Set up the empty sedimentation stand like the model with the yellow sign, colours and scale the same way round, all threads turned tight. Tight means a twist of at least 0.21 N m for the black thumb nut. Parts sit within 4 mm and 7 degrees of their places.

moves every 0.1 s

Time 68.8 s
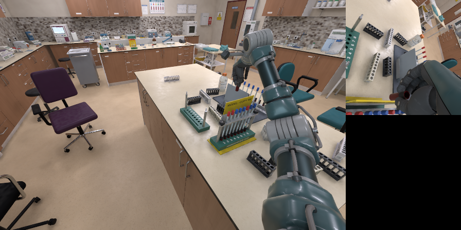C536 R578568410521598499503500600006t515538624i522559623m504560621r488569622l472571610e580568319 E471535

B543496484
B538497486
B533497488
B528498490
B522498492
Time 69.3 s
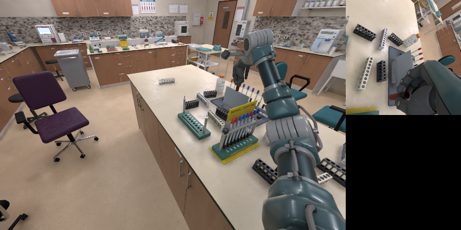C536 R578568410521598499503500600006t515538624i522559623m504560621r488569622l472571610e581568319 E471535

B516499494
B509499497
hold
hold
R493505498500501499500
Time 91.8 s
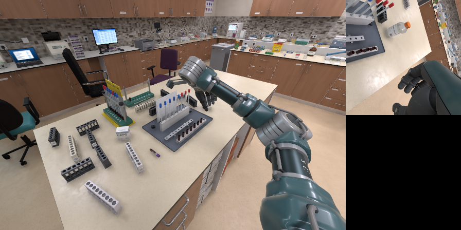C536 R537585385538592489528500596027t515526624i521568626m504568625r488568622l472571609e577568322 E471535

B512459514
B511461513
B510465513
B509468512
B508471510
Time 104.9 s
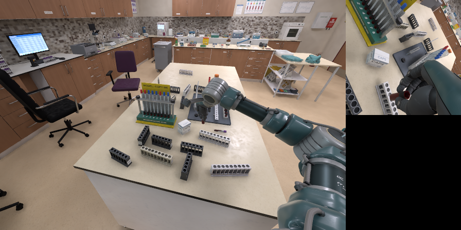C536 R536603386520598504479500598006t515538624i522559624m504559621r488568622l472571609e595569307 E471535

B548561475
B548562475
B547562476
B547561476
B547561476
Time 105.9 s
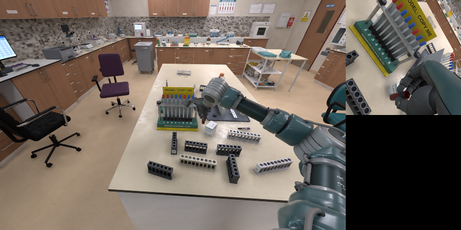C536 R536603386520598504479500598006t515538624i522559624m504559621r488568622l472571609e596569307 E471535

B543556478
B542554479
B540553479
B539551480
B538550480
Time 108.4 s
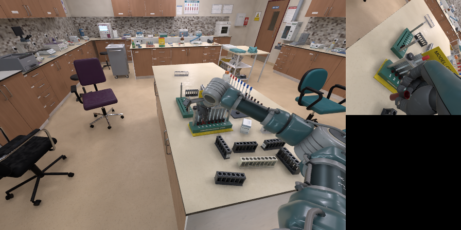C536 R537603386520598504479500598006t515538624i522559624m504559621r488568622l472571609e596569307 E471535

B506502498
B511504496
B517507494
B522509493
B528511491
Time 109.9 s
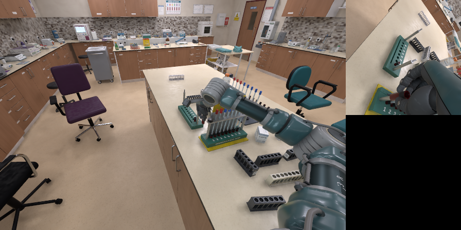C536 R536603386520598504479500598006t515538624i522559624m504559621r488568622l472571609e595569307 E471535

B557520480
B556520481
B555520482
B554520481
B552519482
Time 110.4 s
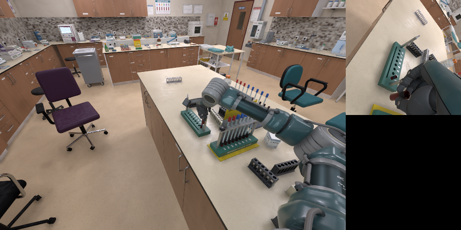C536 R536603386520598504479500598006t515538624i522559624m504559621r488568622l472571609e596569307 E471535

B549518483
B545517484
B542516485
B538514487
B534512488
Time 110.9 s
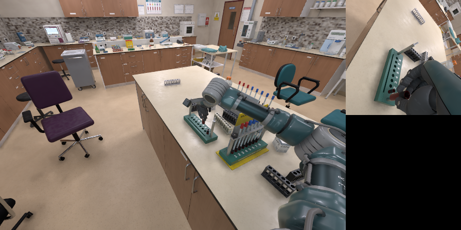C536 R537603386520598504479500598006t515538624i522559624m504559621r488568622l472571609e596569307 E471535

B530511490
B525509491
B519507493
B513505495
B508503497
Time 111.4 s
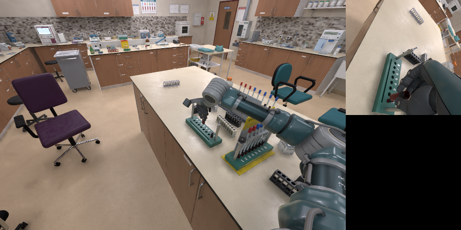C536 R537603386520598504479500598006t515538624i522559624m504559621r488568622l472571609e596568306 E471535

hold
hold
hold
hold
hold
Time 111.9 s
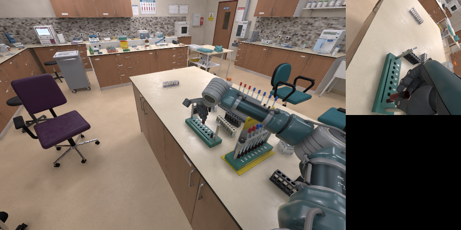C536 R536603386520598504479500598006t515538624i522559624m504559621r488568622l472571609e595569307 E471535

R502505504500504500500
R507510510500508501500
R512515515500511501500
R514519518500513501500
R517524523500517501500
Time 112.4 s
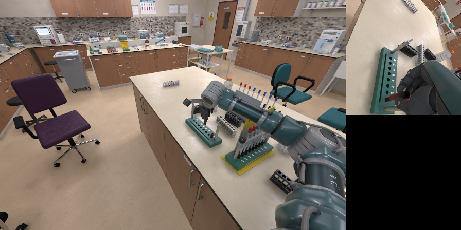C536 R541609393519598501494501600006t515538624i522559624m504559621r488568622l472571609e593571309 E471535

R519527527500520501500
R520530528500522502500
R520532528500522502500
R519534526500522501500
R517535523500521501500
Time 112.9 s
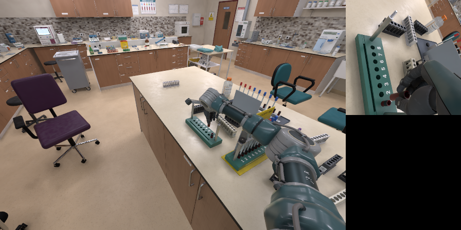C536 R551626408514599493532502595006t515538624i522559624m504559621r488568622l472571609e582579316 E471535

R512536515500518501500
R507534507501514501500
R502528501501508500500
R501521499501504500500
R500512498
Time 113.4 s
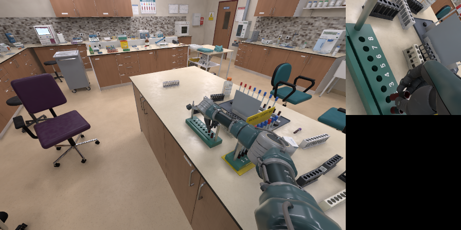C536 R555642412511599490552503586006t515538624i522559624m504559621r488568622l472571609e573586319 E471535

hold
hold
hold
R499499498
R500501497499500501500
R501503497498500502500
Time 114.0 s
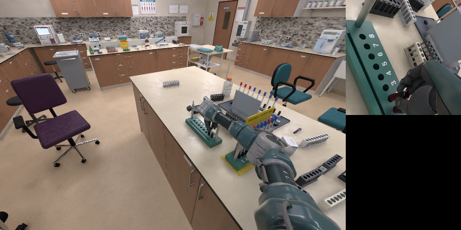C536 R555644412510599489552504585006t515538624i522559624m504559621r488568622l472571609e573587319 E471535

R501504498
R500505498
R499505498e497499502
R500505498
R501504498
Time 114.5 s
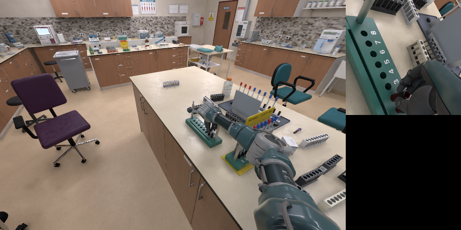C536 R555647412509599488552505585006t515538624i522559624m504559621r488568622l472571609e573587320 E471535

R501504498
R500504498
R500505498
R500505498
R500503498
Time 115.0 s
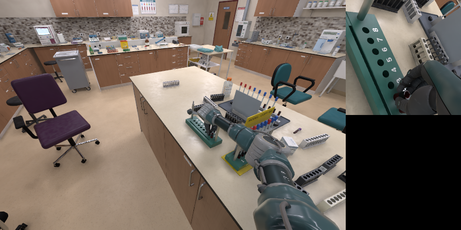C536 R555650412509599488552505585006t515538624i522559624m504559621r488568622l472571609e572588319 E471535

R500501498
hold
hold
Rt500506498i500497499m500497499
R500498498t500501500i500499500m500499500
R500497498t500499500i500501500m500501500r500501500l500501500
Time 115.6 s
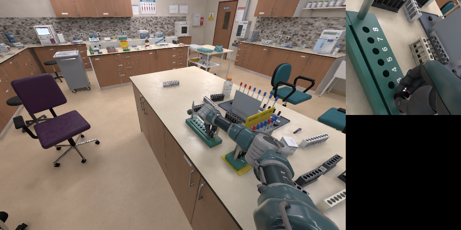C536 R556650412509599488552505585007t515537624i522559624m503560621r488568622l472571609e572588319 E471535

R500496498t500499500i500502500m500502500r500502500l500502500
R499492498t500498500i500503500m500503500r500503500l500503500
R499487498t500498500i500503500m500503500r500504500l500504500
R499477498t500491500i500506501m500507502r500504500l500504500
R499466498m500507503r500501500l500501500
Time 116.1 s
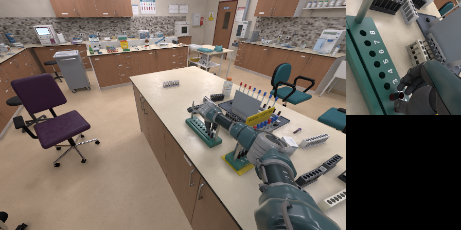C536 R556645412509599488552505585016t515533624i522564624m503564622r488573622l472575609e574586319 E471535

R498455496t500493500i499503501r500498500l500499500
R497449491i499501501m501501502r500496500l500497500
R495448483i499501500m501499501r500496500l500496500
R494451476i500501500l500496500
R493453471e517483493
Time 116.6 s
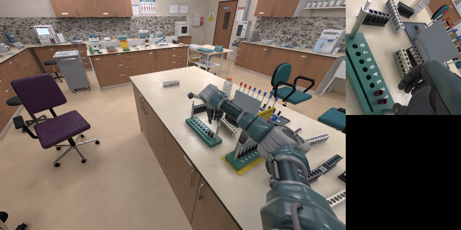C536 R554620406509599489552505585026t515527624i521567625m504568625r488569622l472571609e580578318 E471535

R491456468
R491457466
R490457466
R490457466
R491458467
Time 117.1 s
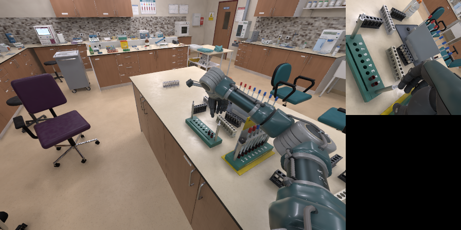C536 R549597390509599489552504585026t515527624i521568625m504568625r488568622l472570609e587571314 E471535

R492465472
R494473479
R496485487
hold
R499499498
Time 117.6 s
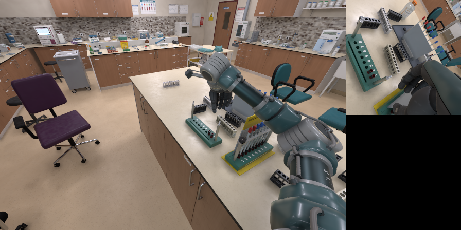C536 R547585381509599489552505585026t515527624i521568625m504568625r488568622l472570609e588568314 E471535

hold
hold
B496498501
B489496504
B481493507
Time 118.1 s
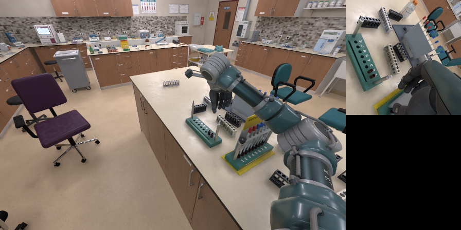C536 R547585380509599488552505585026t515527624i521568625m504568625r488568622l472570609e589568313 E471535

B473490509
B465487511
B458484513
B453482516
B448480518
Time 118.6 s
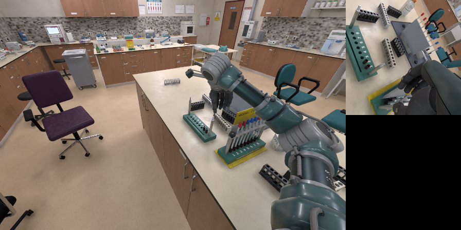C536 R548585380509599488552505585026t515527624i521568625m504568625r488568622l472570609e589568314 E471535

B444478519
B440476520
B437475521
B434475522
B433474523
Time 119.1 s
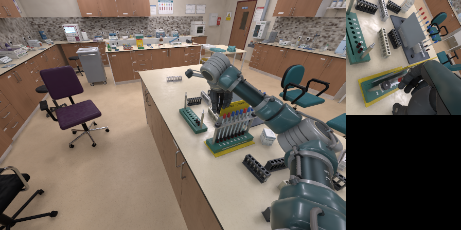C536 R547585381509599488552505585026t515527624i521568625m504568625r488568622l472570609e588568314 E471535

B433474523
B434474523
B436475522
B438476521
R499499499 B442477519
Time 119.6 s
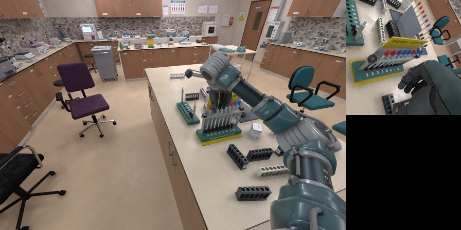C536 R547585381509599488552505585026t515527624i521568625m504568625r488568622l472570609e587568315 E471535

B446479518
B451481517
B457484515
B464486512
B471489510
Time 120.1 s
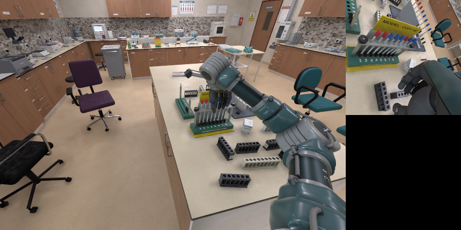C536 R547585381509599488552505585026t515527624i521568625m504568625r488568622l472570609e587568315 E471535

B478492508
B486495505
B493497502
hold
B499498501
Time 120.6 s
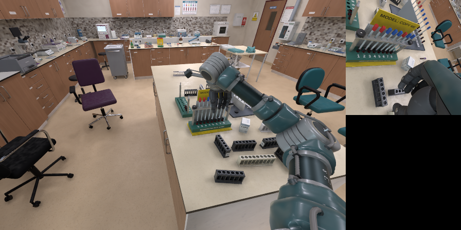C536 R547585381509599488552505585026t515527624i521568625m504568625r488568622l472570609e587568315 E471535

B497496501
B495494502
B494492503
B493490504
B491488504
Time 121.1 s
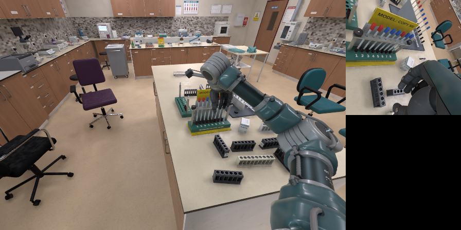C536 R547585381509599488552505585026t515527624i521568625m504568625r488568622l472570609e588568314 E471535

B490486505
B489484506
B488483506
B487481507
B485479508
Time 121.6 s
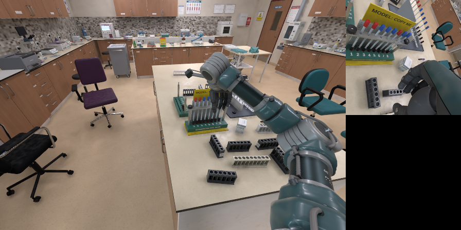C536 R547585381509599488552505585026t515527624i521568625m504568625r488568622l472570609e588568314 E471535

B484477508
B483476508
B482474509
B481472510
B480470511
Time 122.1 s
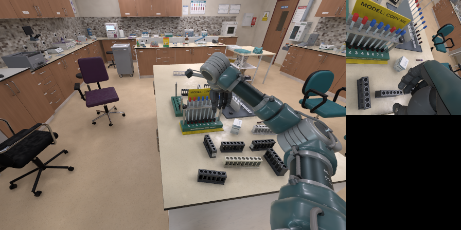C536 R547585381509599488552505585026t515527624i521568625m504568625r488568622l472570609e588568314 E471535

B479469511
B477468512
B476466512
B476465513
B475463513
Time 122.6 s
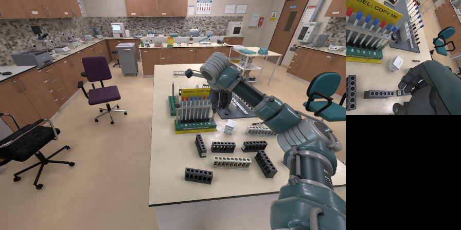C536 R547585381509599488552505585026t515527624i521568625m504568625r488568622l472570609e588568315 E471535

B474462514
B473461514
B472460515
B471458515
B470457515
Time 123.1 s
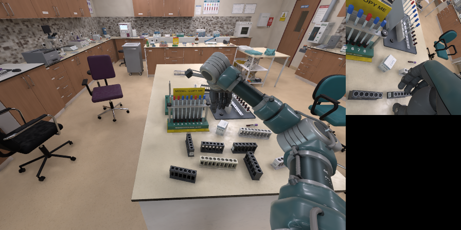C536 R547585381509599488552505585026t515527624i521568625m504568625r488568622l472570609e588568314 E471535

B470456515
B469455516
B468454517
B468453517
B468452517
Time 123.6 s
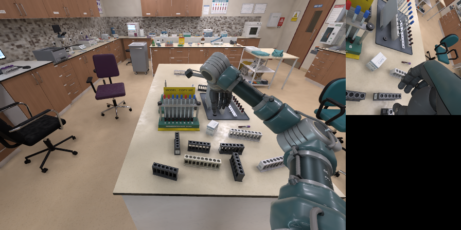C536 R547585381509599488552505585026t515527624i521568625m504568625r488568622l472570609e590568315 E471535

B467452517
B466451518
B466450518
B466450518
B466450518
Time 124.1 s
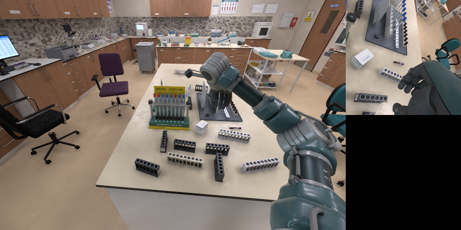C536 R547585381509599488552505585026t515527624i521568625m504568625r488568622l472570609e588568315 E471535

B465449518
B465448519
B465448519
B465448519
B464449518
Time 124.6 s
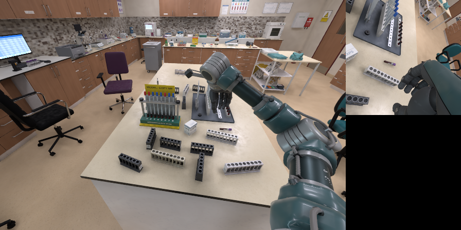C536 R547585381509599488552505585026t515527624i521568625m504568625r488568622l472570609e588568314 E471535

B464449518
B464448518
B465448519
B465448519
B465449518
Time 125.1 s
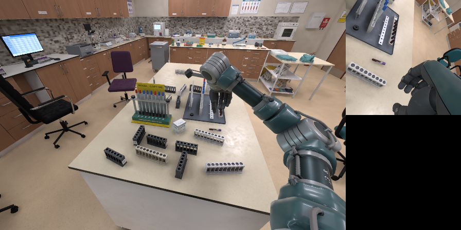C536 R547585381509599488552505585026t515527624i521568625m504568625r488568622l472570609e588568315 E471535

B465449518
B466450518
B466450518
B466451518
B466451518
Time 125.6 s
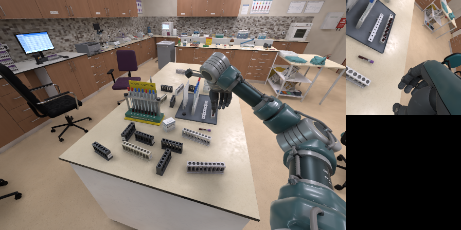C536 R547585381509599488552505585026t515527624i521568625m504568625r488568622l472570609e588568314 E471535

B467452517
B468452517
B468453517
B468454517
B469455516
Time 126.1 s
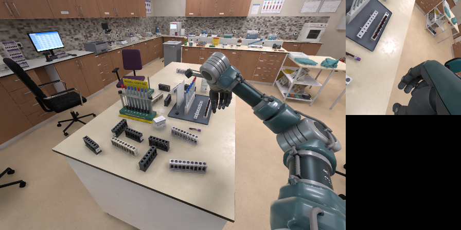C536 R547585381509599488552505585026t515527624i521568625m504568625r488568622l472570609e588568314 E471535

B470456515
B471458515
B472459515
B472460515
B473461514
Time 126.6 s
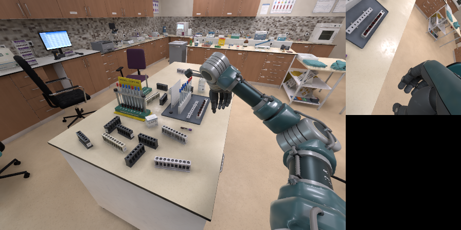C536 R547585381509599488552505585026t515527624i521568625m504568625r488568622l472570609e588568315 E471535

B474462514
B475463513
B475465513
B476466512
B478468512
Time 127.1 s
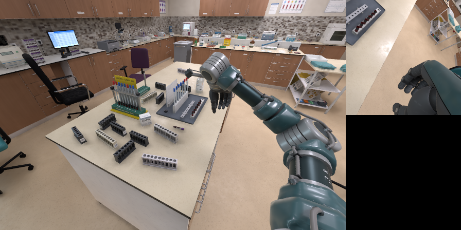C536 R547585381509599488552505585026t515527624i521568625m504568625r488568622l472570609e587568314 E471535

B479469511
B480471510
B481473510
B482475509
B483476509
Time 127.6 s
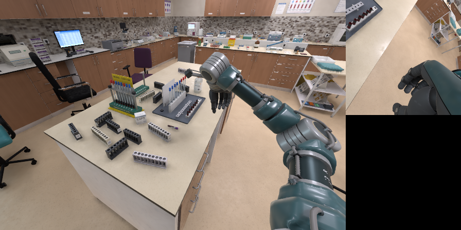C536 R547585381509599488552505585026t515527624i521568625m504568625r488568622l472570609e587568314 E471535

B484477508
B486479507
B487481507
B488483506
B489485506
